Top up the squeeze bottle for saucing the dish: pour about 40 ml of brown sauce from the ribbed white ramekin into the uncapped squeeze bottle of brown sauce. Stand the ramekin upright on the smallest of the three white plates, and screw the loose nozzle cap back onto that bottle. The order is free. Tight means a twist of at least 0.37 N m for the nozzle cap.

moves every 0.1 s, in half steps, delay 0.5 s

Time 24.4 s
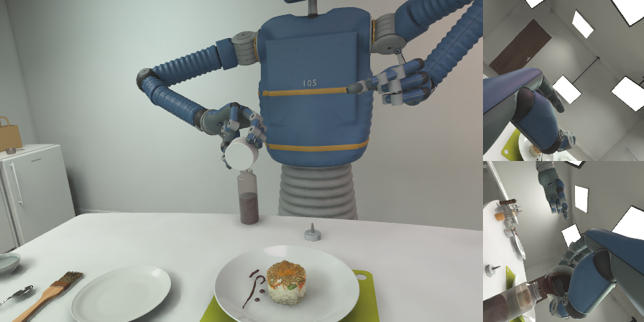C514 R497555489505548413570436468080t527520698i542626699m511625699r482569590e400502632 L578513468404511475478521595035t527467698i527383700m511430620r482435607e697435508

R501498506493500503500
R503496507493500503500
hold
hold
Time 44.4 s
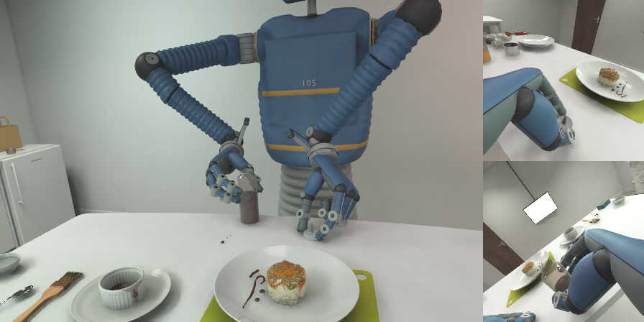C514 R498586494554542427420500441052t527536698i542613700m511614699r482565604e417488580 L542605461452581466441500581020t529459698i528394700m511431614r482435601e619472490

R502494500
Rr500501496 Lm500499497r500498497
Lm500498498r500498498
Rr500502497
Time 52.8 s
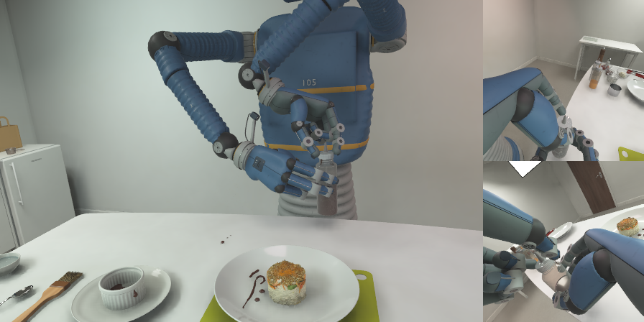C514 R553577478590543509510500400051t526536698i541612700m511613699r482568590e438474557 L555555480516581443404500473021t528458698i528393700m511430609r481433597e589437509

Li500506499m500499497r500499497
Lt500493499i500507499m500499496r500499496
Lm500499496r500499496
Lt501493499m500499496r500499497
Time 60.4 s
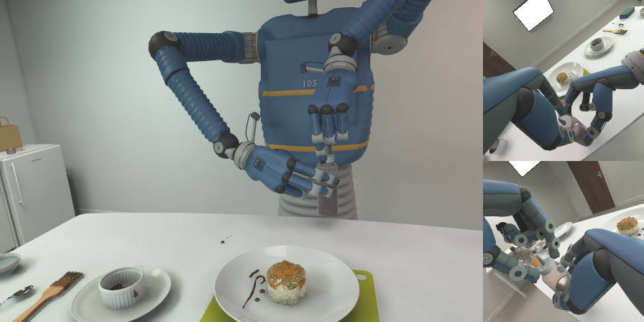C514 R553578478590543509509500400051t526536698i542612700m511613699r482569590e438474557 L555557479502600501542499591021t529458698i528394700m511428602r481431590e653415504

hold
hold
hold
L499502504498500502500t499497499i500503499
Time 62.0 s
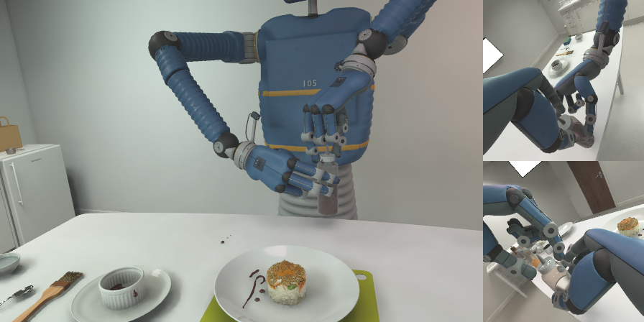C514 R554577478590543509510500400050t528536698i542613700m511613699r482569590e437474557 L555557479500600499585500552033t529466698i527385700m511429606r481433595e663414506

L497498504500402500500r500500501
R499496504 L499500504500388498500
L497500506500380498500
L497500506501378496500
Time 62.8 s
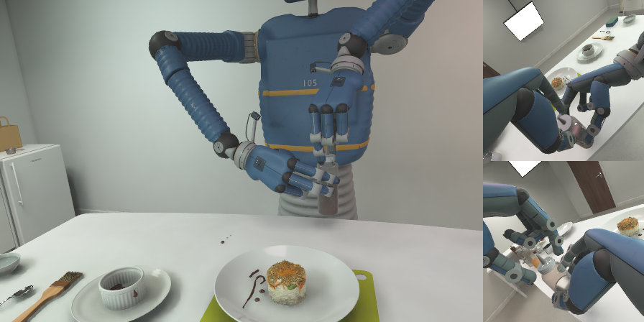C514 R554577478590543509510500400050t527536698i542612700m511613699r482569590e438474557 L556557478499600500544501590034t526467698i527383700m511430620r482435606e654415504

L501500506501378496500
L501500504502378498500
R504496503 L501500504502378498500
L502500502502376500500
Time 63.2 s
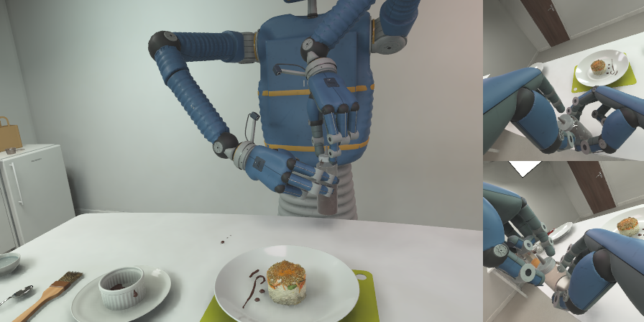C514 R553577478590543509510500400050t527536698i542612700m511613699r482569590e438474557 L555557478498600500479499598034t527467698i527383700m511430620r482435607e628416505

L501500504502376500500
L502500502502376500500
L502500502502378502500e520580462
L504500503500378502500
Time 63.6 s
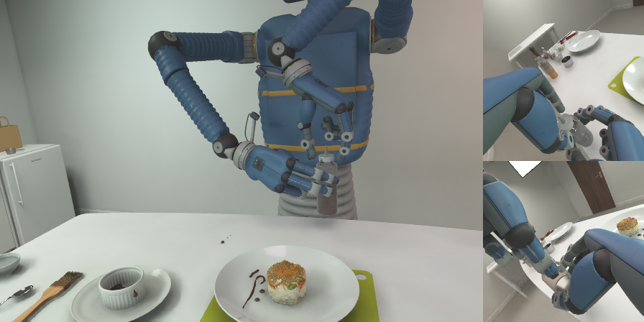C514 R553577478590543509510500400050t527536698i542612700m511613699r482569590e438474557 L555557479499600499412500547034t526467698i527383700m511430620r482435607e611424505

L506500503500376502500
Rt502530493 L506498503501376504500
L504498501501376504500
L504498501501376504500
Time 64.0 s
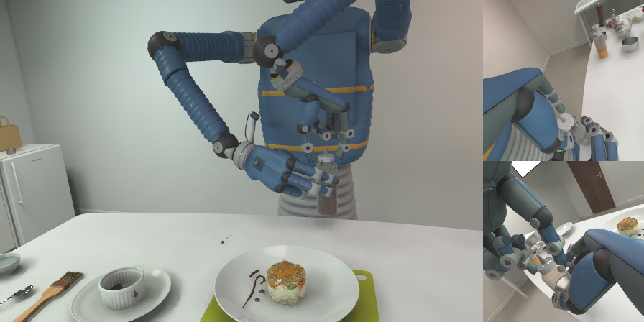C514 R553577478590543509510500400050t527536698i542612700m511613699r482569590e437474557 L555558479500600499404500473034t527467698i527383700m511430620r482435607e607435501

L504496501501376504500
L502496500501376506500
L502494500501376506500
L502494502501378508500
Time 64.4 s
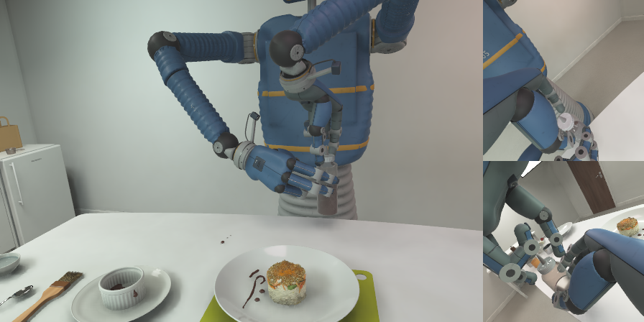C514 R553577478590543509510500400050t527536698i542612700m511613699r482569590e437474557 L555558479502600499449500414034t527467698i527383700m511430620r482435607e616442495

L502492502501380508500
L502492502501382508500
L502492502501406506500
L500492502501446506500
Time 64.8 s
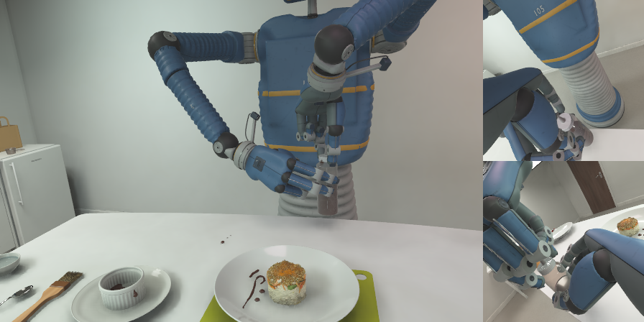C514 R553577478590543509510500400050t526536698i542612700m511613699r482569590e437474557 L555559479503600498522498403034t527467698i527383700m511430620r482435607e636440493

hold
L498496502
hold
R499496504
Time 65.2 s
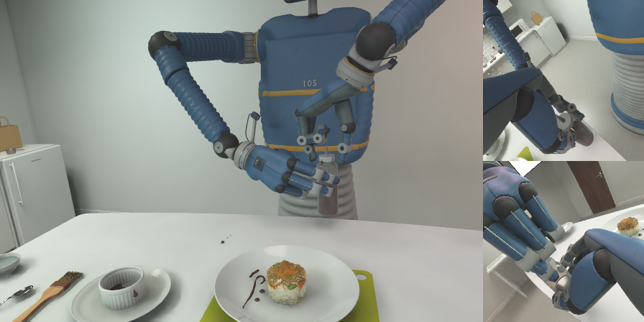C514 R554577478590543509510500400050t526536698i542612700m511613699r482569590e437474557 L556559479502600499583498444034t527467698i527383700m511430620r482435607e657430497

hold
hold
L497496506
hold
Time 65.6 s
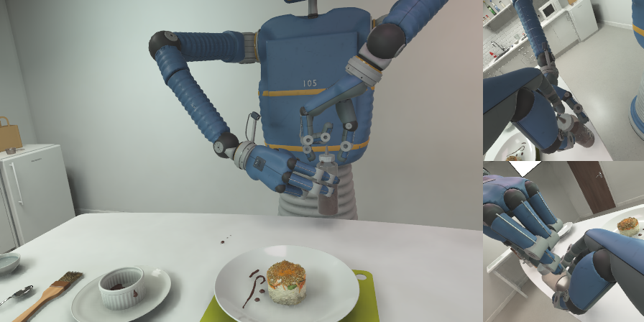C514 R554577478590543509510500400050t526536698i542612700m511613699r482569590e438474557 L555558479500600500594500465034t527467698i527383700m511430620r482435607e663427499

hold
hold
hold
Lt500497500i500502500e499516492
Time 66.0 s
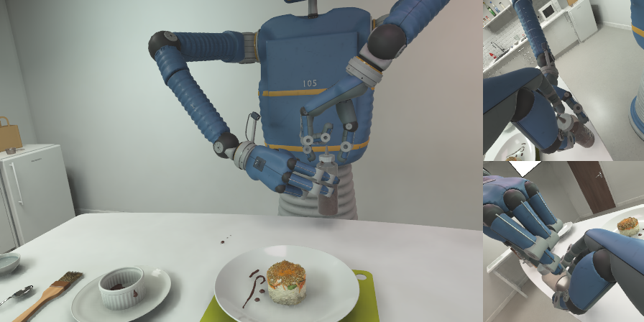C514 R554577478590543509510500400050t526536698i542612700m511613699r482569590e437474557 L555558479500600500593500465034t527467698i527383700m511430620r482435607e663427499

L501496504t500493500i500506500e503522490
Le501522490
L501498504500504500500t500494500i500506500
L499498504500534500500t500500499i501506500e488554474
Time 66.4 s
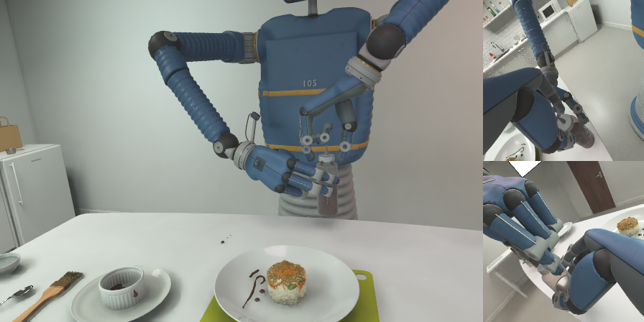C514 R553577478590543509510500400050t526536698i542612700m511613699r482569590e437474557 L555558479500600500593500464034t527467698i527383700m511430620r482435607e663427499

L500498502500568500500i501506500
L500498502500598498500i501506500
L500500500500614498500i500506500
L497500504500620498500t500495500i500506499m500500499r500500499e370586465
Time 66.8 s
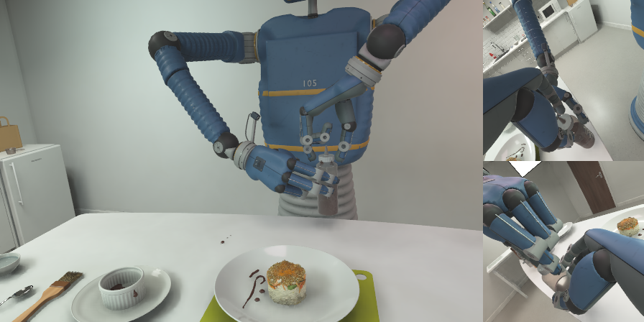C514 R553577478590543509510500400050t526536698i542612700m511613699r482569590e437474557 L555558479500600500593500464028t527462698i527387700m511430620r482435607e664428499

L497500504498622498500t501486498i502513496m500500495r500500496
L499500506499624496500t501479496i503520494m500501495r500500495
L499500506497624495500t501479495i503521494m500501495r500500495
L499500506497624493500t501478495i503522494m500500495r500500495
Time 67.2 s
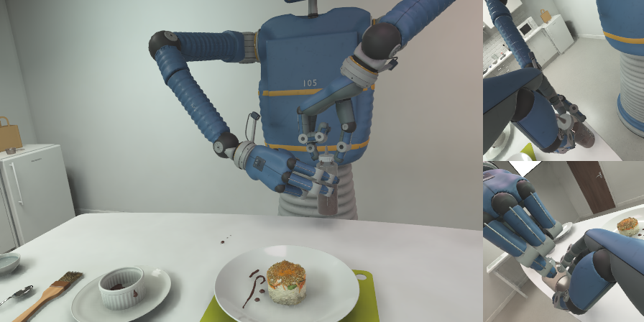C514 R553577478590543509510500400050t526536698i542612700m511613699r482569590e437474557 L555558479499600499577500436024t527462698i528393700m511430620r482435607e661437494

L499500504497624493500m500500495r500500495
L500500502495624493500m500500495r500499495
L500498502495624495500m500500495r500499496
L502498502495624495500m500500495r500499496
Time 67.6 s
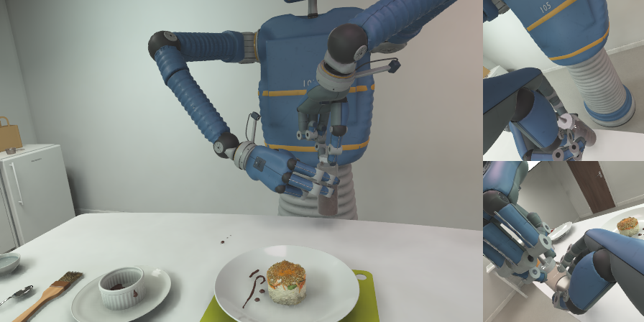C514 R554577478590543509510500400050t527536698i542612700m511613699r482569590e437474557 L555558479497600500513501401022t527460698i528395700m511430616r482435603e641448490

L502498502496624497500m500500495r500499496
Rt504530493m499486495 L502498502496624497500m500499496r500499497
L500498500496624497500m500499497r500498498
L500498502496624497500m500498498r500498498
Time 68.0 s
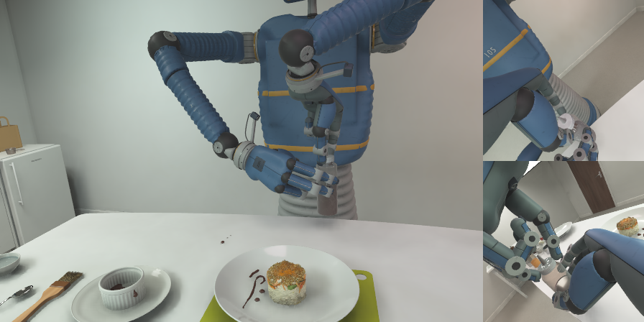C514 R553577478590543509510500400050t526536698i542612700m511613699r482569590e437474557 L555559479498600501441500420021t526459698i528395700m511430610r482435597e621449492

L500498502498624498500
L500498502498624500500
L502498502500624500500
L501498504500622500500
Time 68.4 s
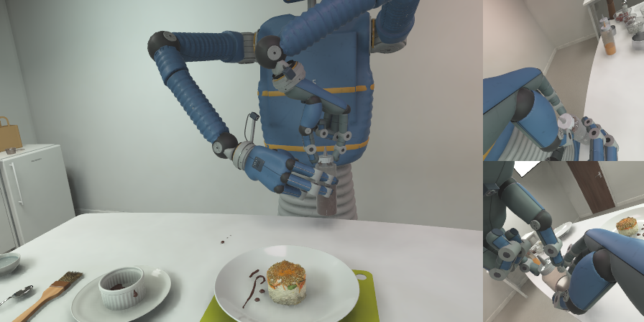C514 R553577478590543509510500400050t526536698i542612700m511613699r482569590e437474557 L555559479499600501402499483021t526459698i528395700m511430604r482433592e614443496

L501498504500622500500
L501498506500622502500
L503498507500624502500
L503496507500606502500e632498497
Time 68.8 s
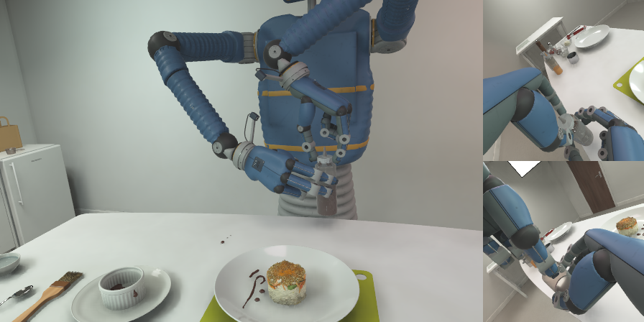C514 R553578478590543509510500400050t526536698i542612700m510612699r482569590e437474557 L555559479500600500412500548022t526459698i528395700m511428602r482432590e618433498

L505496507500578502500
L503498507502552502500
L499498506501540504500
L499498506502538502500
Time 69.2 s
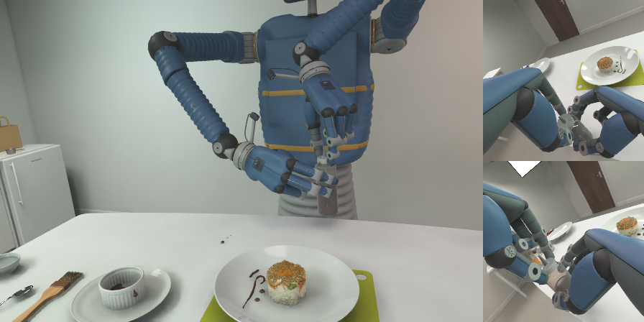C514 R553578478590542509510500400050t526536698i542612700m510612699r482569590e437474557 L555559479501600500478501598022t525459698i528395700m511428602r482431590e634426498

L501498506500538502500
L501498504500538502500
L501498504500538502500e538508501
L501496504502538502500
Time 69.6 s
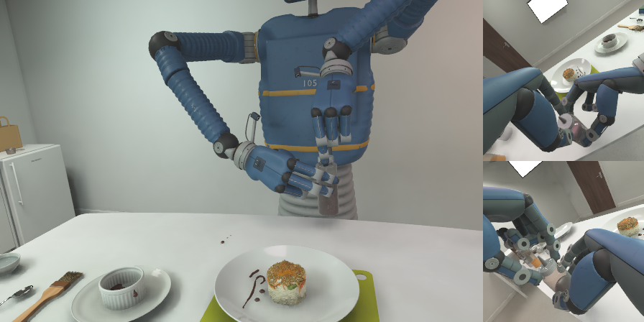C514 R554577478590543509510499400050t526535698i542611700m510612699r482569590e437474557 L555559479501600499532500595022t525459698i528395700m511428602r482431590e653424499

L501496504502538502500
L499496504500538502500
L499498504500538502500e512498504
R500496502500498500500t506532492i498487497 L499498504500538502500
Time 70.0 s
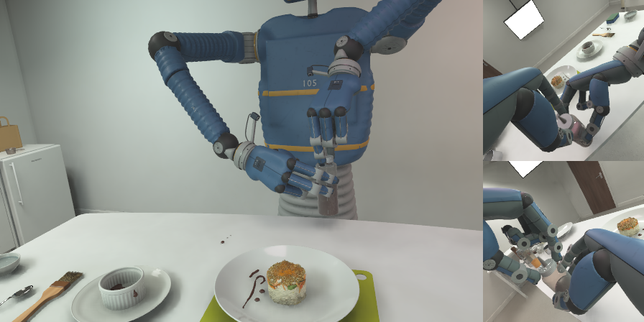C514 R553577478590543508510499400050t525535698i542611700m510612699r482569590e437474557 L555559479501600499554500584022t525459698i528395700m511428602r482431590e661424500

L499498504502538500500
L499498504500530500500t498478495i504523494
L499498504500518500500
L499498506t496479495
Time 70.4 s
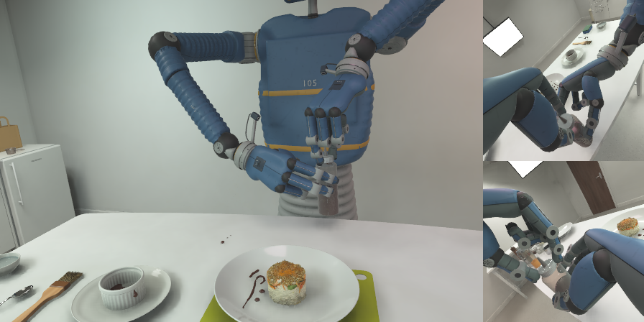C514 R553577478590543508509499400050t525535698i542610699m510611698r482569590e437474558 L555559479500600500572500569022t528459698i528395700m511428602r482431590e666423502

Rm500489497
hold
Lt495480495
L499500506500510500500
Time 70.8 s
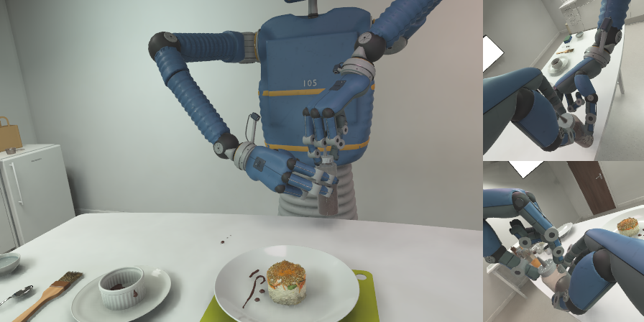C514 R553578478590543508509499400050t527534698i541610699m510610698r482569590e437475558 L555559479500600500585500552022t530459698i528394700m511428602r482431590e666419504

L499500506500524500500
L499500506500538500500t494480495i504525493
L499498506500544502500
Rt503533492m500490498 L499498506500536500500
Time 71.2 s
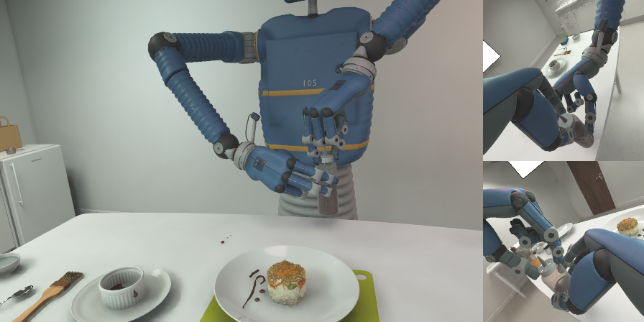C514 R553577478590543508509499400050t527534698i541610699m510610698r482569590e437475558 L555559479500600500587500550022t530459698i528394700m511428602r482431590e666418504

L501498506500522500500
R500494500
Lt493480495
hold
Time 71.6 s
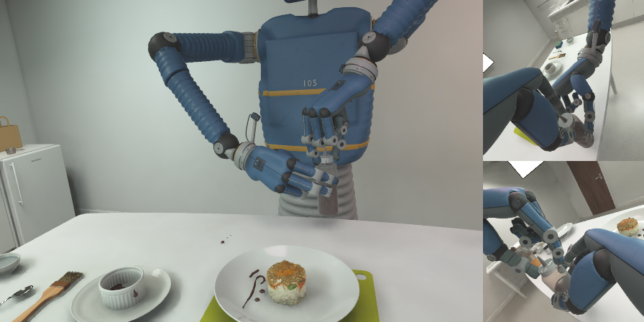C514 R553578478590543508509499400050t528534698i541610699m510610698r482569590e437475558 L555559479500600500591500540022t530459698i528394700m511428602r482431590e662415505

hold
Rt502534492 L499500508500518500500
L499500508500532500500e415478512
L499500506500542500500e399476516
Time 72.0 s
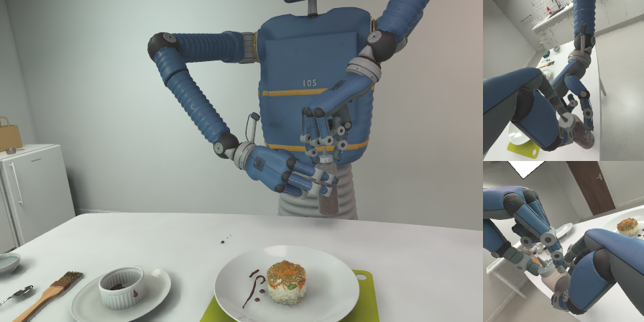C514 R553577479590543508509498400050t528534698i541610699m510610698r482569590e437475558 L555559479500600499597500526021t529458698i528394700m511428602r482431590e656410508

L499498506500542498500
L499498506500532498500t500479495
hold
hold
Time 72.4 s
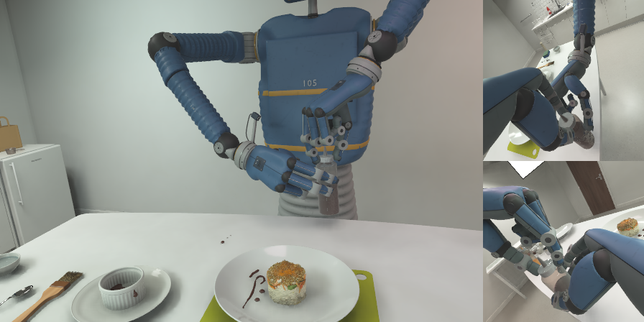C514 R554577479590543508509499400050t528534699i541610699m510610698r482569590e437475558 L555559479500600499597500524021t529458698i528394700m511428602r482431590e655409508

hold
hold
hold
Rt502534492i499488498
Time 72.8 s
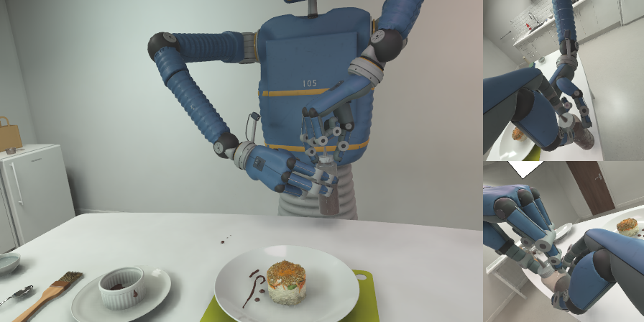C514 R553577478590543508509499400050t527534699i541610699m510610698r482569590e437475558 L555559479499600499600501502021t529458698i528394700m511428602r482431590e643405511

hold
hold
hold
hold
